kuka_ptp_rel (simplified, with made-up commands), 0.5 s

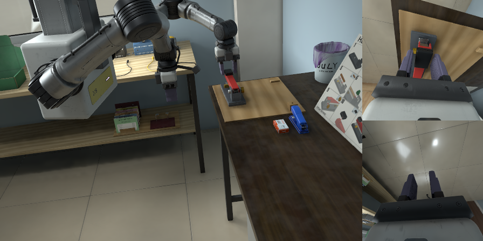R joints 123 8 -117 122 110 -56 86, 340 21 126, 0 0 -100, 25 -97 0, 30. L joints 111 56 -121 103 99 -75 -32, 513 339 95, 0 0 -100, 96 27 0, 41. Torso joints 180. Base. Camera 689 -1190 669, -23 86 -46, 97 20 -12

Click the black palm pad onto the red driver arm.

R: PTP_REL {A1 0.02, A2 0.02, A3 0.01, A4 0.08, A5 0.00, A6 0.02, A7 0.05}
L: PTP_REL {A1 4.94, A2 1.23, A3 3.15, A4 3.15, A5 3.16, A6 -6.36, A7 1.98}
L: GRIP(60.4)
